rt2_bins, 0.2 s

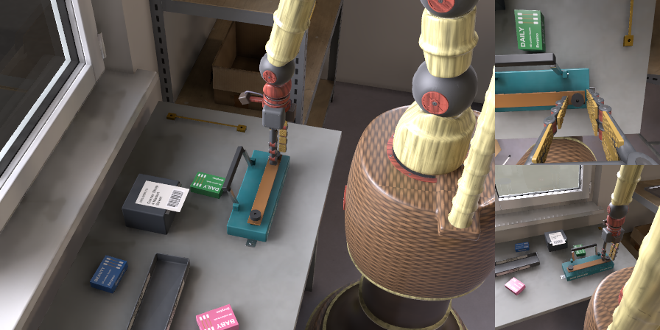R 391 -127 824, 0 -1 -100, -9 -100 1, 40. Camera 233 1126 2098, 13 -68 -72, -99 -17 -1

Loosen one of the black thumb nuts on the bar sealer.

0 128 128 128 128 128 128 229
